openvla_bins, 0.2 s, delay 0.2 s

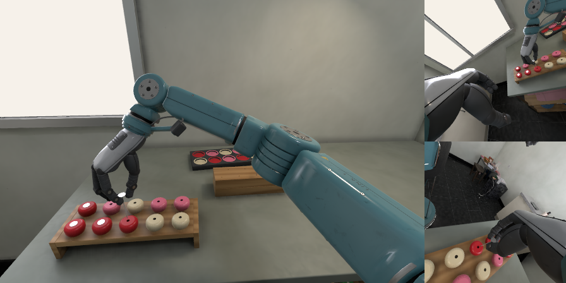R -189 112 425, 0 91 42, -77 27 -59, 6, tips 15 36 124, 24 57 125, 7 58 125. L -258 45 117, 0 91 41, 55 34 -76, 66, tips 15 -7 124, 21 -87 126, 4 -87 125. Base. Head -34 24. Camera 417, 0 -91 -41

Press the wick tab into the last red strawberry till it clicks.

129 140 133 128 128 128 18 128 128 128 128 128 128 128 128 128 128 128 128 128 128 128 174 128 128 128 128 128 128 128 128 128 128 128 128 128 128
